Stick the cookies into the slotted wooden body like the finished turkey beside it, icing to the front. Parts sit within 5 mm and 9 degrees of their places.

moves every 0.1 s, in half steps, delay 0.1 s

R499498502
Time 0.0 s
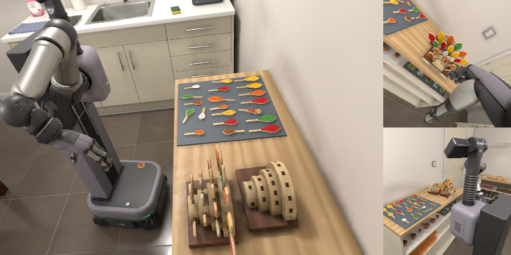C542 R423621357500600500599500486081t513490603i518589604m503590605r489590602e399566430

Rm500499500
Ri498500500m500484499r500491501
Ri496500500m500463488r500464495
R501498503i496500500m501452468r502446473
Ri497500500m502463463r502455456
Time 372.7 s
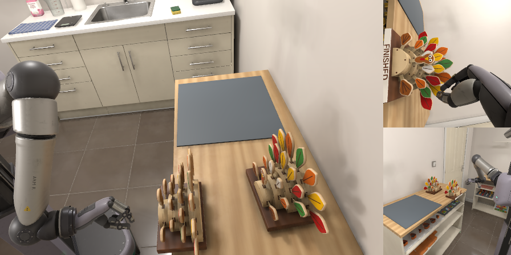C542 R448643327569571488561452563000t513533603i514544604m506537561r491534554e416563357

R492576597525500508500t500506498i501494498m500500497r500500498
R494570587525500508500t501508498i502492497m500500497
R494564575523500507500i501493497r500500498
R496554556519500507500t500497502i499505502m500500503r500500503
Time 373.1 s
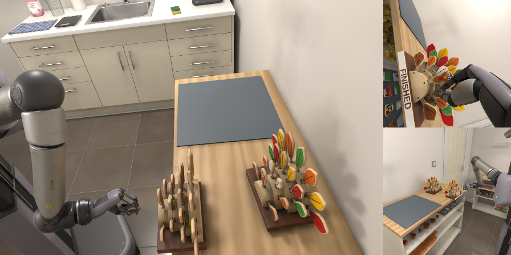C542 R447655341566575498563446555000t513534603i515542604m505537559r491534553e417567355

R495542540513498504500r500500503
R497526523m500500502
Rm500500501
hold
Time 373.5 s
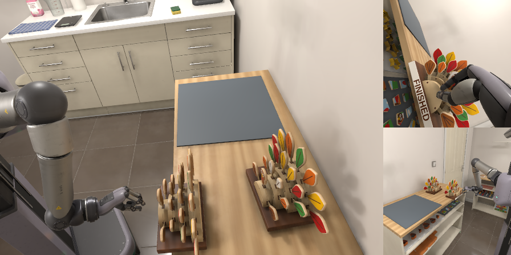C542 R447661347565576503564444552000t513531605i514547606m505537562r491534555e418571352

hold
hold
R511514496
R521528493
R531540491
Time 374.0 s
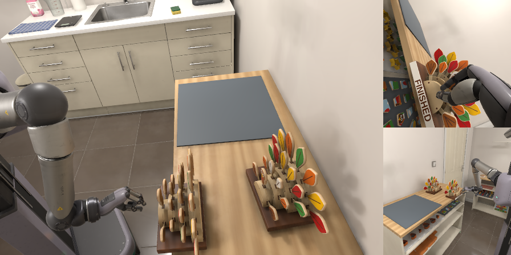C542 R448663346564576503564444553000t513531605i514547606m505536562r491534555e418572351

R535542488
R535530493
R535516497e497510487
R533504501
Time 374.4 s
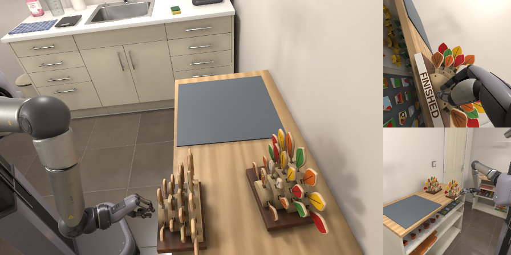C542 R454669345564576503564444553000t513531605i514547606m505536562r491534555e418577348

R532498503
R537498503
R545498505i499503501
R555500503i499508502
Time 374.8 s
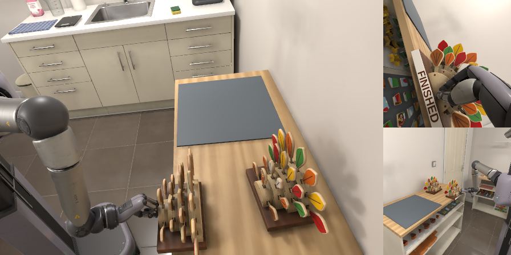C542 R458668345564576503564444553000t513530605i515539603m505536562r491534555e418577348

R564502501i498512503
R570504504i497516504
R572502505i497519505
R572500507i496521506
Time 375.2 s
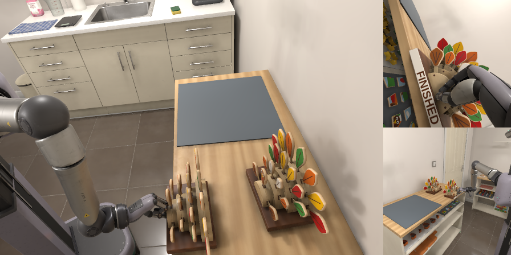C542 R467669345564577503564444552000t513529605i515538602m505536562r491534555e419577349

R570498508t500502499i496521505
R559498507i496521505
R542498505i497520504
R527498505i497518503
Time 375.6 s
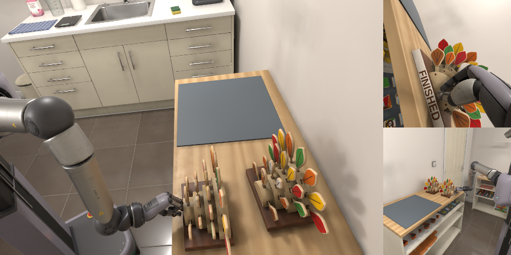C542 R476669345564577503564444553000t513531604i514546605m505537562r491534555e420579350

hold
Ri497517503
R509496504
hold
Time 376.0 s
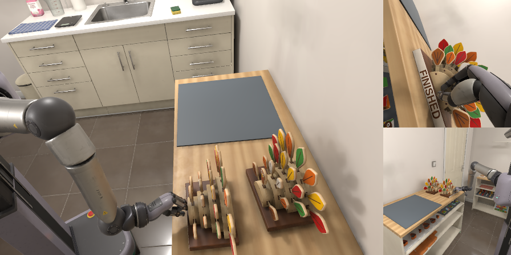C542 R477669345564577503565445552000t513531604i513549606m505537562r491534555e420579350

hold
R502494505
R485492504i498512501
R465486503t500496500i498514500
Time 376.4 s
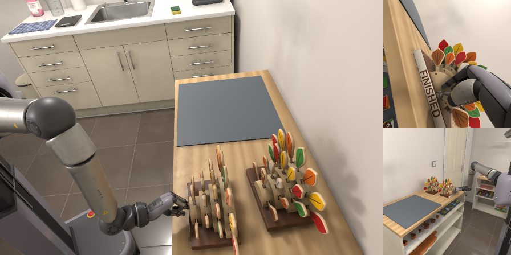C542 R477669345564577503564444552002t513531604i512554607m505537562r491534555e420579350

R444472501t500488500i499520497
R428456500t500480500i500518496
R416438498t500475500i501515498
R410430497t500472500i501515500
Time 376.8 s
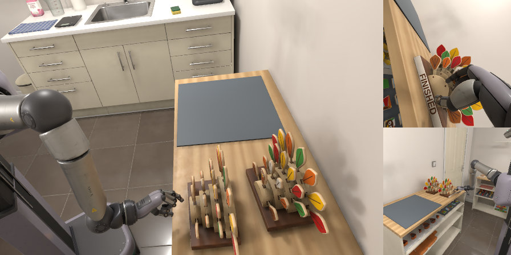C542 R467663345564577503564444553030t513514605i512576604m505537562r491534555e418572352

R413432499t500476499i501513500
R422438499
R438450498
R453462499t500497499
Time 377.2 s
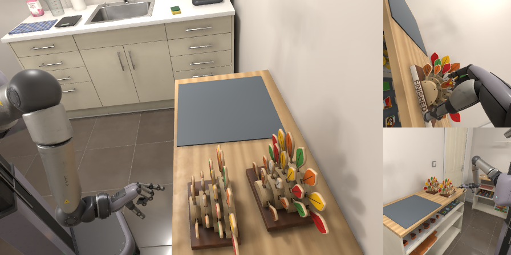C542 R454653345564576502564444553059t513491604i513588604m505537562r491534555e416563355

R470476501
hold
hold
hold
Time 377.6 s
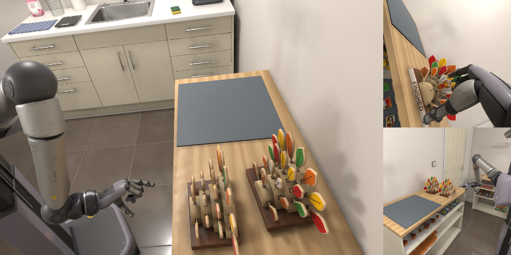C542 R451650345564576503564444553061t513489603i513589604m505537562r491534555e415561356

hold
hold
hold
hold
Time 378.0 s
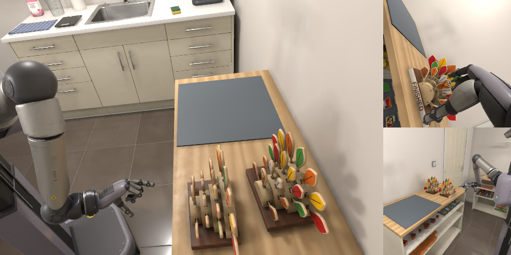C542 R451650345564576503564444553061t513489603i513589604m505537562r491534555e415561356

hold
hold
hold
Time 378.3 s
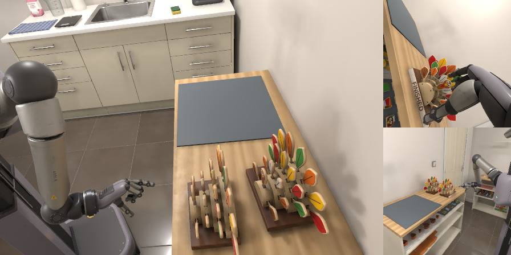C542 R451650345564576503564444553061t513489603i513589604m505537562r491534555e415561356

hold
hold
hold
hold
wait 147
done
